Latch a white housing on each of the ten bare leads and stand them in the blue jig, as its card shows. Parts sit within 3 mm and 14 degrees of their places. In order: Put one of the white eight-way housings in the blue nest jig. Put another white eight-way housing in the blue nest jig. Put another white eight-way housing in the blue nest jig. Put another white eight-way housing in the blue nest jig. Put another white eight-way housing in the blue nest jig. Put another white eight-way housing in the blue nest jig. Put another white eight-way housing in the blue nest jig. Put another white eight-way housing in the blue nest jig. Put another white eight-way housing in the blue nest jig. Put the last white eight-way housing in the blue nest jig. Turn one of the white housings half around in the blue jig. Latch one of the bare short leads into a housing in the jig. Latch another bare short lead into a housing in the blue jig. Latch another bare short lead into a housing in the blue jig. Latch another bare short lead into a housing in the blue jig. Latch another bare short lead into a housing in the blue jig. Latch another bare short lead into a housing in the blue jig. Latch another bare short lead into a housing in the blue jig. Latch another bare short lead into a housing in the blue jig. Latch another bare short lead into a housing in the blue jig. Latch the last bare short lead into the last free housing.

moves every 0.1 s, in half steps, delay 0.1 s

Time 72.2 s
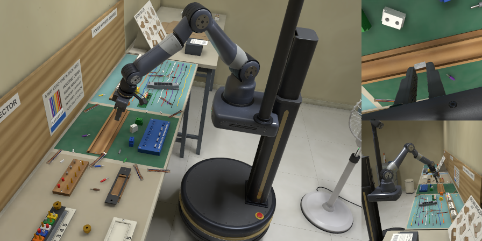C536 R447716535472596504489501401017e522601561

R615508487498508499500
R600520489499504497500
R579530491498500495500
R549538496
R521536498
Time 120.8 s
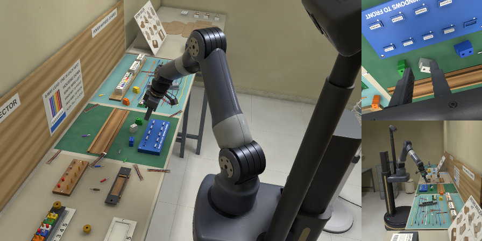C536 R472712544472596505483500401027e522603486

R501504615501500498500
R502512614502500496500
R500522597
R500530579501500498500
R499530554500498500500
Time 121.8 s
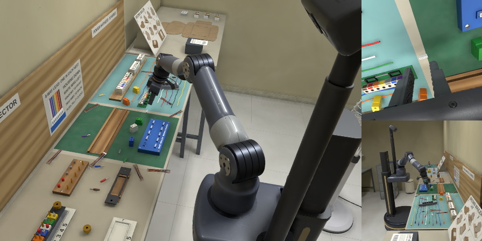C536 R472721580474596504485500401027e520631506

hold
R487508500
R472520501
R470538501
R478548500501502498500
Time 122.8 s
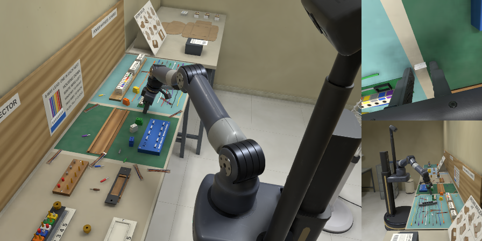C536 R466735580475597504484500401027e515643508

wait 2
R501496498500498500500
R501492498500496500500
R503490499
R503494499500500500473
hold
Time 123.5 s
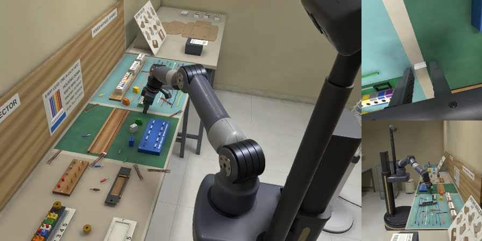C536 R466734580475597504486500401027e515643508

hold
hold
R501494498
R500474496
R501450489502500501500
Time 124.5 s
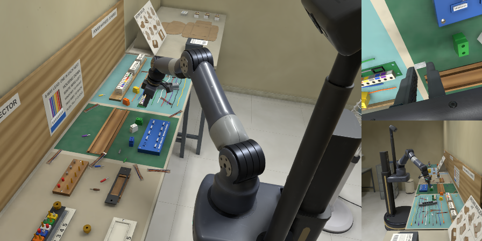C536 R467717566473596506483502401017e518616496

R507492378497502501500
R507498378497502501500
R509502378
R507504378
R507508382498498499500
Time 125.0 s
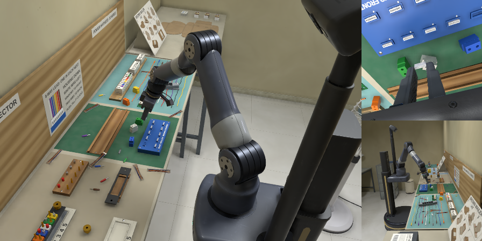C536 R469716534472596506481500402017e519598478

R506520397499496497500
R506532418499496497500
R502538452499498497500
R502536479
R501522494498498499500
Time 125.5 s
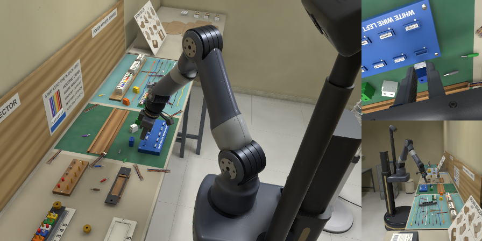C536 R470723512474597505483501401017e516596473

hold
R502498501500500500500
hold
hold
R500500500
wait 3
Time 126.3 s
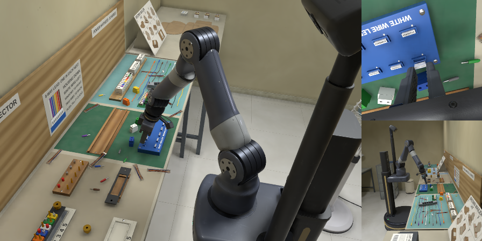C536 R470725512475597504484500401017e515597474

R503504499
R503508499
R503508499
R501508498
R500508500
R500510500
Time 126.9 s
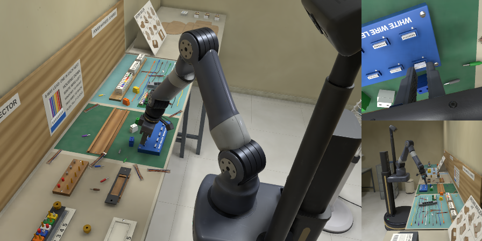C536 R470727512475597504484500401017e515598475

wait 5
R500502500
hold
hold
hold
R500500500500500500510
R500500500500500500507
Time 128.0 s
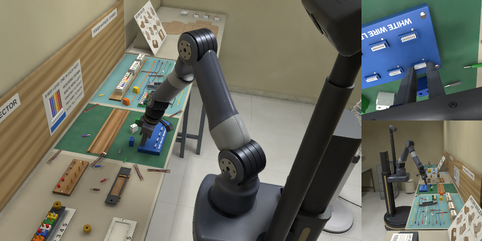C536 R470728512475597504484500401017e514599476

hold
hold
R503496499
R508480497
R515468497
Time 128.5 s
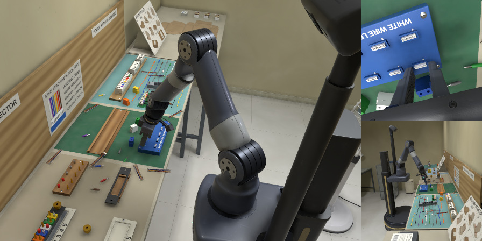C536 R471727512475597504484500401024e515598475

R535476493501498494500
R554494492499498488500
R552506491497500487500
R537510494497502492500
R518506496
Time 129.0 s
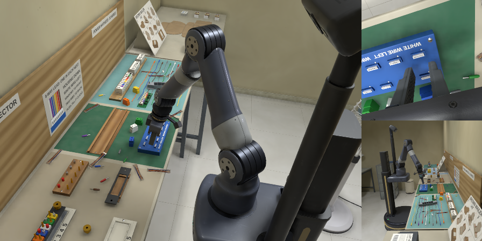C536 R481725510482598503484500401024e519595473

R507502499
hold
R500500500
hold
R500504500499500497500
R500510500
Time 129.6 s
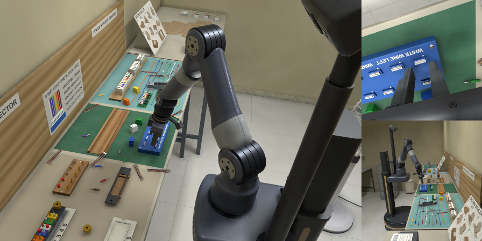C536 R482726510483599503484500401024e519595474

R500512500
R500510500
R501508498
R501506498
hold
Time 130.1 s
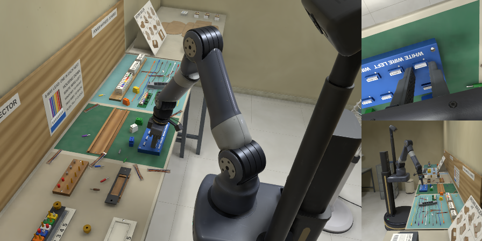C536 R482729510483599502484500401024e518597475

hold
hold
R500498500500500500476
hold
hold
hold
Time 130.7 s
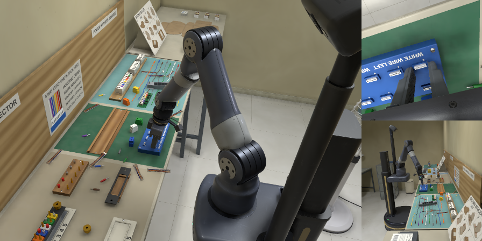C536 R482729510484599502484500401023e518597475

R500498500498510499500
R500494500494528499500
R500490500489554499500
R501486498486576497500
R501484494485588494500
R503480486483594494500
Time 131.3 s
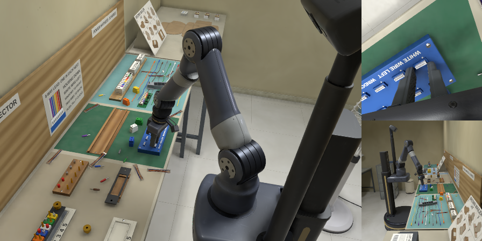C536 R482728513486599502445494417013e517597476

R503478481484598492500
R501494485486600493500
R501496498491574495500
R502496501495532497500
hold
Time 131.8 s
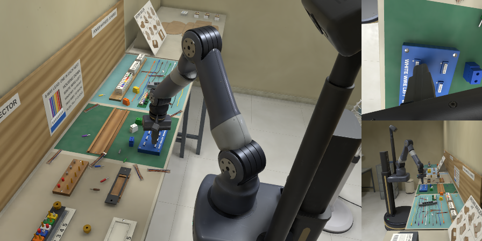C536 R482725510493600499402493481000e517596473

hold
R503492499504482502524
R503486499505460503500
R503484499510440503500
R503486499512426504500
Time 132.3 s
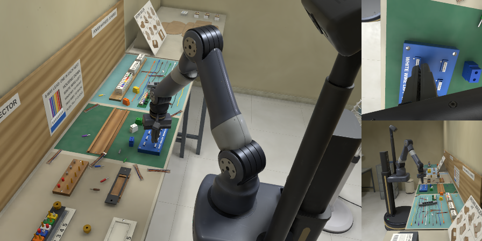C536 R482723510492600500408493462011e519594472

R504488497512416506500
R505488498512410506500
R504486500513416505500
R503488499512428504500
R503486499510444503500
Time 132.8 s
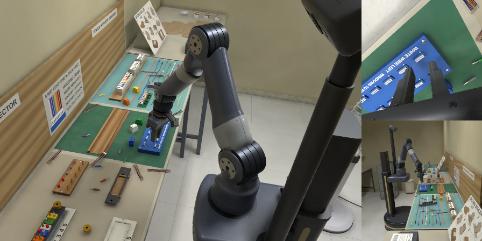C536 R483720510485599503461497408024e522591470

R503488499505464503500
R503492499502480501500
hold
hold
hold
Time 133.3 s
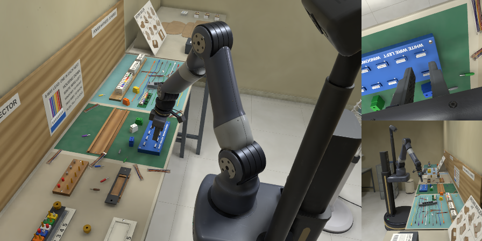C536 R484718510483599502484500401024e523591469

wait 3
R498510499
R496520498502502501500
R494528499
R493530501
R495528502
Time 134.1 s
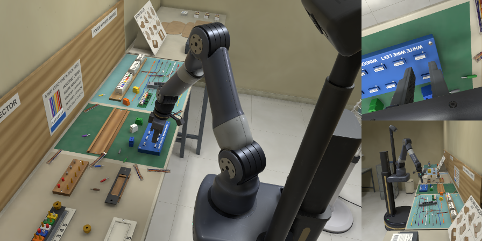C536 R482723510483598503483500401024e520594472

R500524500
R501518498
R500510500
R500508500
R501506498
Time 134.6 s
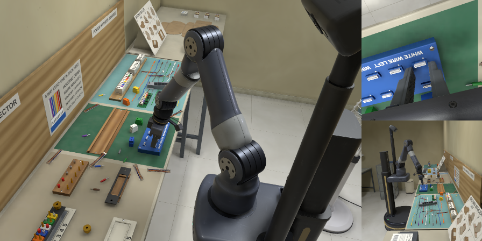C536 R482728510483598503484500401024e518596475

hold
R500500500
hold
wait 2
R503498499500500500476
hold
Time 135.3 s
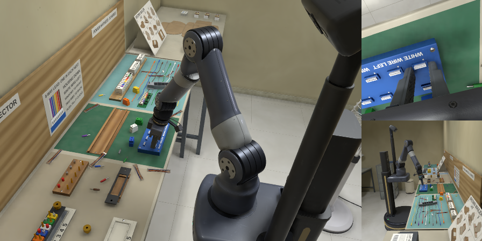C536 R482729510483598503483500401023e518597475

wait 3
R501496498
R501492498
R501484498
R501478498
R503472499
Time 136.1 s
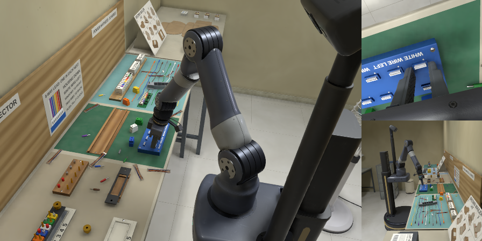C536 R482729510483598503484500401023e518596475

R503466499500502500500
R503464499496518500500
R503460499490540497500
R502460496487564495500
R501486498485578494500
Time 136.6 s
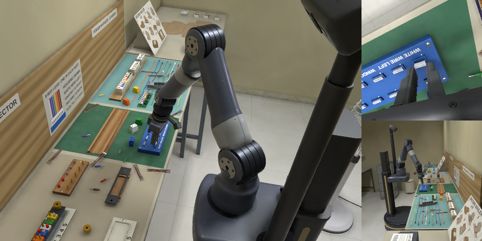C536 R482723510485599502458495410017e520594472

R502498501485590494500
R505500498486596493500
R505500498486598493500
R505500498488598492500
R507500499491600491500
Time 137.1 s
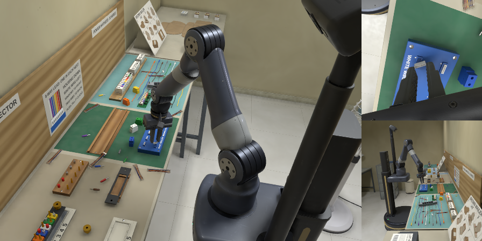C536 R483723510493600499403493477017e518595473

R505498498496598491500
R505498498497598489500
R505500498499600488500
R505502498499600488500
R504502500501598489500
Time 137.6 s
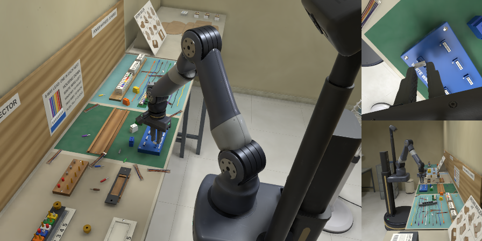C536 R484723510503600498423503564017e516596472

R504504500505598487500
R504506497507596486500
R503506499509588487500
R503504499508578488500
R503504499507558490500
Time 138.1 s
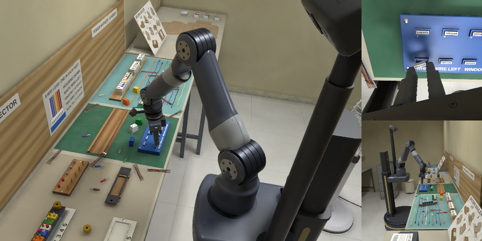C536 R485725510514599498498503600017e512599473

R503502499506538492500
R501500498504520497500
hold
R500500500500502500500
hold
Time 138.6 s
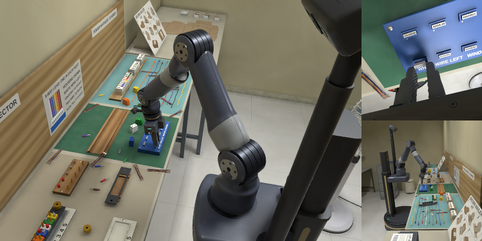C536 R485725510517599498516500599017e511599474

hold
R503498499
hold
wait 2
R503504499
R504508497500498500500
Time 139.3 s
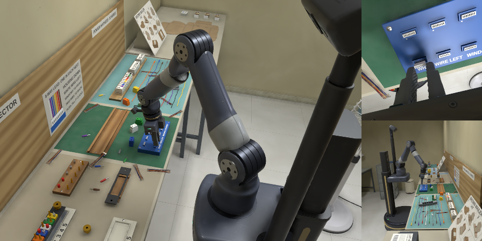C536 R485725510517599498516500599017e511600474

R504508497
R501506498
R501508498
R500510500
hold
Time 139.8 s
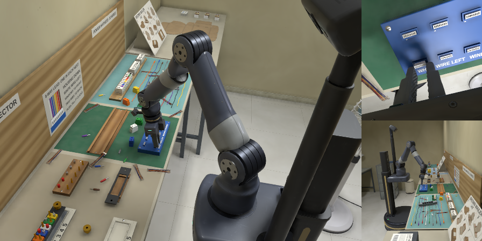C536 R486727509517599498515499599017e510601475

hold
R501504498
R502498496
hold
R503498499
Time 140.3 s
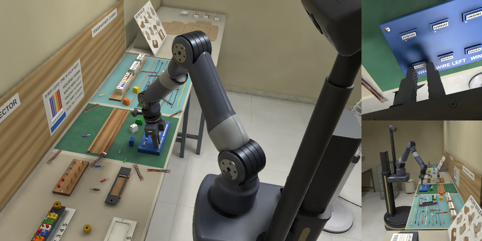C536 R486728509517599498515499599017e510601475

R502498501
R500498500
hold
R499500497
hold
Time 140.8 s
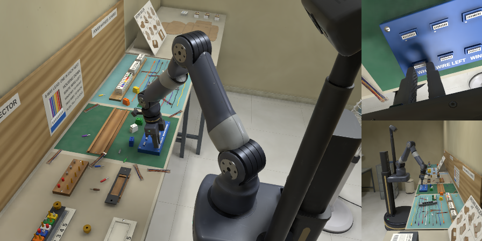C536 R486728509517598498515500599017e510601475

R502500496
R501500498
hold
hold
hold
R501498498500500500510
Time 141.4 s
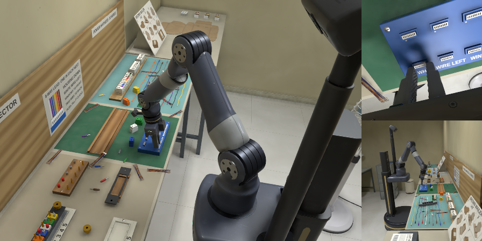C536 R486728509517599498515499599017e510601475

R501498498500500500507
hold
hold
R502496501500498500500
R504476506497490501500
R506454514495478504500
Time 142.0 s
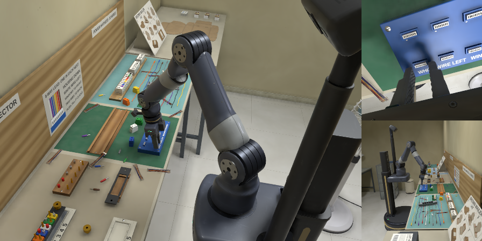C536 R486727509517598498514500599024e511600474

R511444526490452506500
R516444540485426508500
R519454550482412509500
R522470554481406511503
R522480554482402513500
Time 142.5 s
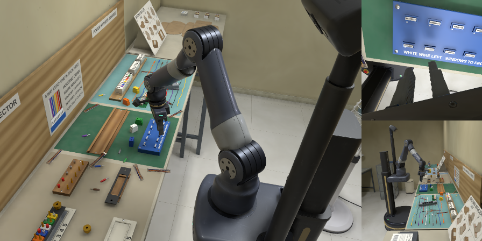C536 R489714519512599494456511589024e520596476

R520488553483402516503
R519492550485404517500
R520496549485402517503
R519498546488404519500
R517498545491404522503
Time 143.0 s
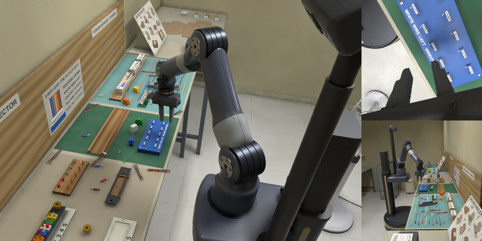C536 R494712534505599486402508517032e524601484

R517498545493402523500
R516500544494404524500
R516500544495402527500
R517500545497404528500
R517500545501406528500
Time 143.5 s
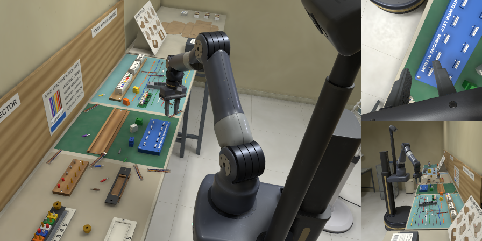C536 R499711546496598480428484433035e528607493

R517500545505404530500
R519502546507406530500
R520506549506404532500
R519510550509404531500
R519514550512410533500
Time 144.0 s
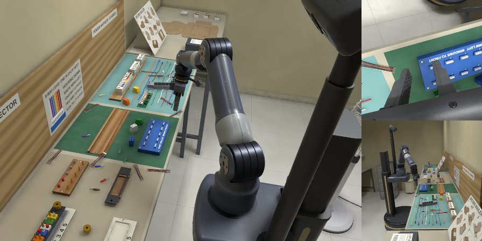C536 R503713560487596476513478403035e533617503

R520520549513418531500
R516526547513426527500
R512526538510442521500
R510522525506462514500
R507512513505480507500
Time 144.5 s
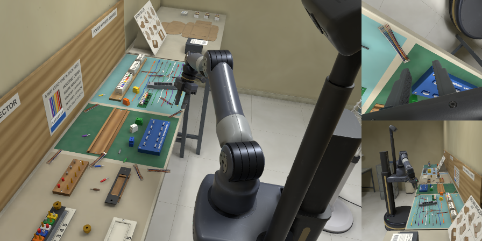C536 R507719572479594474573497432035e537632511

hold
R499498497500500500500
hold
hold
hold
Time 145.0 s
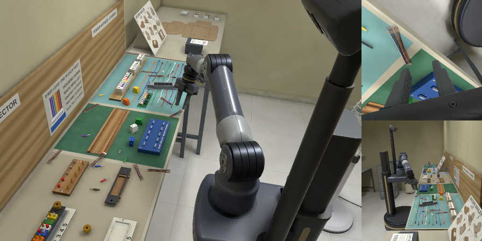C536 R508720573478594474577500436035e537633512

hold
hold
R500496496
hold
R499498497
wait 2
R488502501500500500492
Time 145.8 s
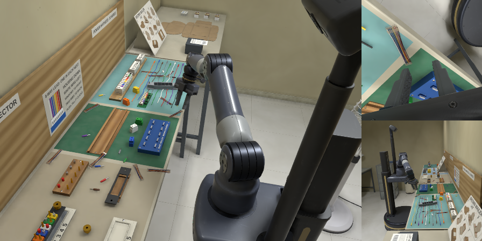C536 R508720573478594474577500436035e537632512

R474508502
R461518502
R458526503
R465538502
R477546502
